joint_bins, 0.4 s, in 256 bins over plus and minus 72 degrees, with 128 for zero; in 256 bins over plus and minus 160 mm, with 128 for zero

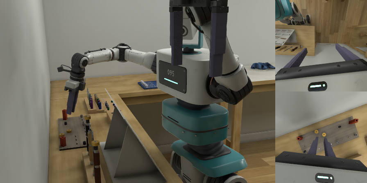R joints 112 80 -109 110 80 -85 -110, 444 -455 135, 21 -16 -96, -64 -77 -1, 25. L joints 150 5 112 45 29 115 128, 383 485 508, 0 0 -100, 0 100 0, 128. Torso joints 385. Base. Camera 770 1033 635, -41 -87 -27, -90 43 -2

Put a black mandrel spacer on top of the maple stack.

118 135 127 107 125 140 115 50 128 128 128 128 128 128 128 255 128 128 128 128
